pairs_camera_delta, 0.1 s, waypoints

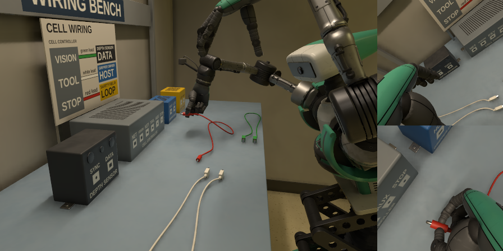R -8 -34 1074, -38 86 -33, 0 36 93, 1, tips 17 35 106, 19 56 108, 7 45 63, -10 43 55, -22 42 51. L 91 -162 612, 0 95 30, 98 6 -20, 96, tips 15 12 123, 21 -106 124, 4 -106 125, -13 -107 122, -28 -104 102. Base. Camera 370, 0 -95 -30

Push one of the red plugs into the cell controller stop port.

R: position x=-39 y=+20 z=+40 rotation rx=-5.6 ry=+12.0 rz=+4.2 grip=-1 thumb thumb_x=+2 thumb_y=+17 thumb_z=-10 index index_x=+3 index_y=-16 index_z=-10 middle middle_x=+0 middle_y=+0 middle_z=+0 ring ring_x=+0 ring_y=+0 ring_z=+0 little little_x=+1 little_y=-1 little_z=+1 | L: position x=+0 y=+0 z=+0 | base forward=+0 left=+0 turn_left=+0.0
